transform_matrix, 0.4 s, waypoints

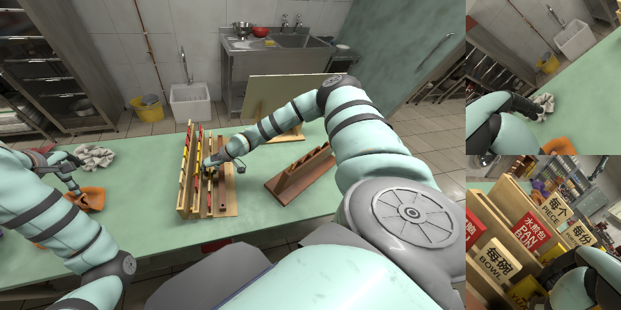R 447 -141 66, 7 14 -99, 40 90 16, 7, tips 12 29 104, 20 49 105, 6 48 105. L 484 199 238, 0 0 -100, -100 0 0, 81, tips 13 10 103, 18 -89 104, 3 -90 105. Base. Head -29 46. Camera 108 -40 605, 55 -33 -77, -48 -88 4
right matrix: -0.915 0.397 0.067 0.447 0.403 0.905 0.140 -0.141 -0.005 0.156 -0.988 0.066; gripper: 0.007; thumb: 0.012 0.029 0.104; index: 0.020 0.049 0.105; middle: 0.006 0.048 0.105
left matrix: 0.000 -1.000 -0.002 0.484 -1.000 0.000 0.002 0.199 -0.002 0.002 -1.000 0.238; gripper: 0.081; thumb: 0.013 0.010 0.103; index: 0.018 -0.089 0.104; middle: 0.003 -0.090 0.105
base: 0.000 0.000 0.000
head: -0.499 0.800

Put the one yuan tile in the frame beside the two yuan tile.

right matrix: -0.915 0.398 0.067 0.447 0.403 0.904 0.140 -0.142 -0.005 0.155 -0.988 0.075; gripper: 0.000; thumb: 0.013 0.034 0.103; index: 0.020 0.047 0.105; middle: 0.005 0.044 0.105
left matrix: 0.000 -1.000 -0.003 0.484 -1.000 0.000 0.002 0.199 -0.002 0.003 -1.000 0.238
